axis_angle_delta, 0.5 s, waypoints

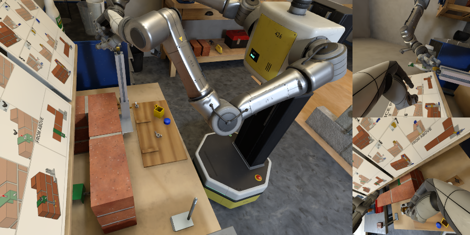R 729 -101 378, -24 94 -24, 66 -2 -75, 0, tips 17 42 133, 17 60 135, 7 49 68, -11 47 60. L 786 -27 437, 68 -36 -64, 6 89 -44, 9, tips 16 -32 134, 16 -69 136, 7 -47 80, -11 -43 71. Base. Camera 774 637 732, -28 -66 -70, -95 31 9

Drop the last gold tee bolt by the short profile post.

right position: 0.1 0.1 -14.3; thumb: 0.1 1.3 -0.4; index: 0.2 -1.2 -0.5; middle: 0.0 0.0 0.0; ring: -0.1 -0.1 0.0
left position: 0.0 0.0 0.0; rotation: 0.51 0.86 -0.10 0.1; gripper: 0.9; thumb: 0.0 0.0 0.0; index: 0.1 0.0 0.0; middle: -0.1 0.0 0.0; ring: 0.0 -0.1 -0.1
base: 0.0 0.0 0.0
